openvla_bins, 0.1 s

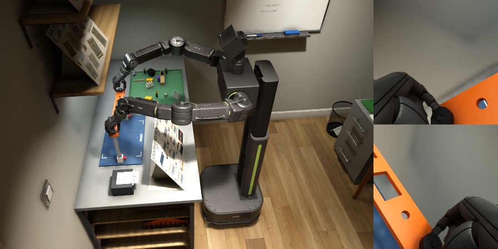R -405 -212 1867, 2 72 70, -93 26 -24, 19, tips 12 17 104, 13 60 105, 6 36 61, -8 33 55, -18 33 49. L -385 36 1609, 2 72 70, 96 -22 19, 19, tips 13 -16 104, 13 -60 105, 6 -37 61, -8 -34 54, -18 -33 49. Base. Camera 1386, -2 -72 -69

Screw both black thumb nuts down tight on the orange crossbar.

127 128 128 128 104 105 68 128 128 128 128 128 128 128 128 129 128 128 128 128 128 128 128 128 128 126 104 104 68 128 128 128 128 128 128 128 128 128 128 128 128 129 128 129 128 128 128
